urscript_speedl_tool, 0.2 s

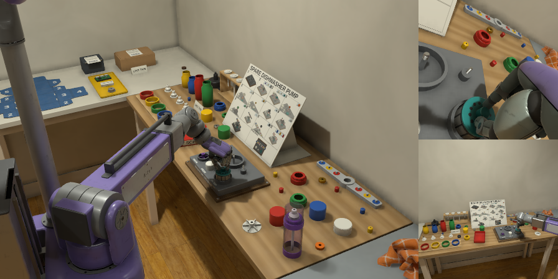R 3 921 1394, 1 100 0, 99 -1 -13, 0, tips 15 37 122, 16 65 123, 7 32 70, -7 29 65, -17 31 57. Base. Camera 1856, -2 50 87, 100 5 0

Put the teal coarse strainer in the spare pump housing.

speedl(in_tool([0.000, 0.000, 0.000, 0.00, 0.00, 0.00]), a=5)
rq_move(255)
set_thumb([0.000, -0.008, 0.002])
set_index([0.000, 0.008, 0.001])
set_middle([0.000, 0.000, 0.000])
set_ring([0.000, 0.000, -0.009])
set_little([0.000, 0.000, 0.000])
set_base([0.000, 0.000, 0.00])
